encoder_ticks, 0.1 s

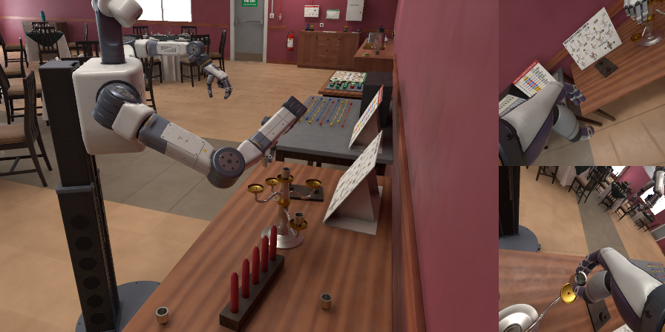R joints 59 19 -44 77 88 -102 -68, 541 -64 250, -1 0 -100, -46 89 0, 22, tips 15 28 124, 23 66 125, 6 64 126, -11 43 56, -22 42 51. L joints 39 104 -32 120 106 -54 -4, 430 400 373, 0 0 -100, -91 42 0, 55, tips 15 -12 125, 24 -82 125, 6 -82 126, -10 -40 66, -21 -39 59. Torso joints 720. Base. Camera 223 -1291 769, 19 90 -40, 98 -20 2
2718,2263,1551,2927,3047,886,1277,22,15,28,124,23,66,125,6,64,126,-11,43,56,-22,42,51,2495,3233,1678,3412,3250,1430,2000,55,15,-12,125,24,-82,125,6,-82,126,-10,-40,66,-21,-39,59,720,0,0,2048

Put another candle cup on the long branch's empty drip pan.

2740,2225,1534,2820,3027,895,1193,7,15,44,120,23,58,123,6,56,122,-11,44,55,-22,42,51,2496,3234,1677,3414,3251,1432,2000,55,15,-12,125,24,-82,125,6,-82,126,-10,-40,66,-22,-39,59,720,0,0,2048
